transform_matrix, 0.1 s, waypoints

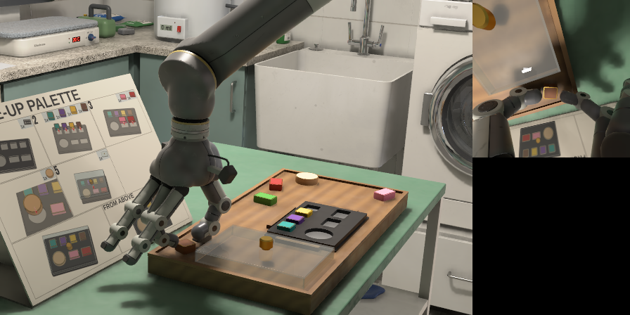R 721 10 47, 2 2 -100, 53 85 3, 30, tips 0 -28 158, 30 124 157, 0 25 160, -30 125 157. Camera 312 1123 548, 27 -92 -29, -95 -29 4
matrix: -0.849 0.528 0.015 0.721 0.528 0.849 0.020 0.010 -0.002 0.025 -1.000 0.047; gripper: 0.030; thumb: 0.000 -0.028 0.158; index: 0.030 0.124 0.157; middle: 0.000 0.025 0.160; ring: -0.030 0.125 0.157

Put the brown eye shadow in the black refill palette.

matrix: -0.849 0.528 0.017 0.721 0.528 0.849 0.020 0.010 -0.004 0.026 -1.000 0.045; ring: -0.030 0.124 0.157
